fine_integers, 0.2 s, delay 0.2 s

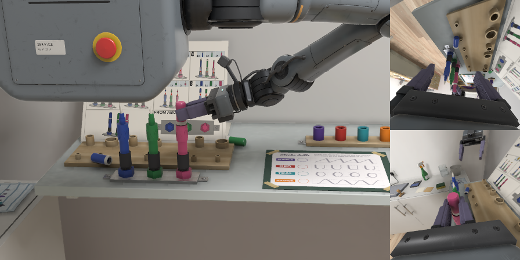R 363 -80 174, -2 96 -29, 100 3 1, 22. L 456 215 198, -27 -56 -79, 90 -43 0, 94. Base. Camera -1018 -364 621, 93 17 -33, 17 -98 -4
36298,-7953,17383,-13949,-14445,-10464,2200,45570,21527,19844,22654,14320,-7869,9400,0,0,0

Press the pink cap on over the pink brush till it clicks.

36290,-7976,17368,-13994,-14383,-10477,3801,45552,21573,19883,22653,14322,-7870,9400,-6,-22,1
